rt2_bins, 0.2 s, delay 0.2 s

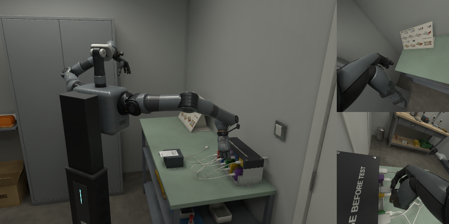R 335 -670 984, 23 -17 -96, -96 -20 -20, 0, tips 16 39 107, 24 53 109, 6 44 68, -13 42 60. L 517 211 1386, 0 0 -100, -100 0 0, 96, tips 17 13 122, 29 -106 123, 6 -107 125, -18 -107 121. Base. Camera -960 -963 1668, 84 45 -30, 47 -88 1

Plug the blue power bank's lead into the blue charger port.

0 131 126 128 128 128 128 255 128 129 128 128 127 127 128 128 127 128 128 127 131 125 127 129 129 128 0 128 128 128 128 128 128 128 128 128 128 128 128 128 128 128
